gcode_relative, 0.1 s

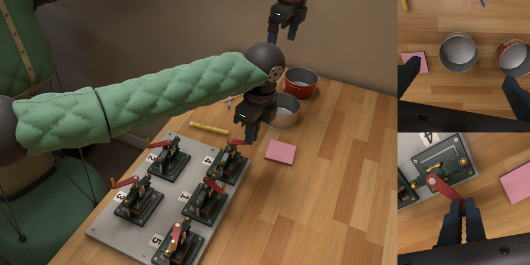R 856 218 134, 0 0 -100, 0 100 0, 7. L 773 480 244, 0 0 -100, 0 100 0, 110. Camera 1136 -362 744, -44 58 -69, 79 62 2

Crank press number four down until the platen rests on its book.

T1 G91 G1 X3.0 Y-6.0 Z-0.1 A0.0 B0.0 C0.0 S0.2
